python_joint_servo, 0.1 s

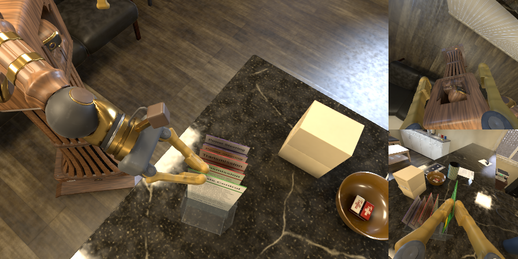R joints 163 8 -44 85 62 -24 -61, 537 -595 349, 81 -37 -45, -43 -91 -2, 0. L joints 161 -9 51 70 -10 -91 51, 360 -60 308, 0 0 -100, 0 -100 0, 100. Torso joints 506. Camera 500 -729 776, 8 45 -89, 99 -13 3
right.servo_j([2.841, 0.146, -0.774, 1.491, 1.076, -0.416, -1.068])
right.gripper.move(0.000)
left.servo_j([2.808, -0.158, 0.888, 1.213, -0.177, -1.589, 0.884])
left.gripper.move(0.100)
torso.move(0.506)

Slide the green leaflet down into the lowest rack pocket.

right.servo_j([2.793, 0.084, -0.891, 1.326, 0.993, -0.598, -0.866])
